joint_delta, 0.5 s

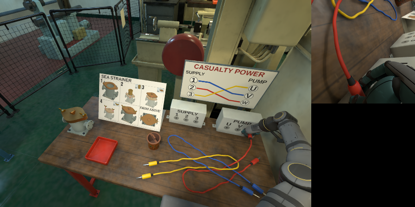R joints 50 84 65 43 -42 67 -119, 599 -225 59, 37 -29 -89, 0 95 -31, 12, tips 17 27 103, 19 51 106, 8 53 105. Torso joints 577. Base. Camera 16 179 753, 70 17 -70, 24 -97 0

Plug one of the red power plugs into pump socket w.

R540479497575499465520488t504543470i496465478m496481491 B500500500
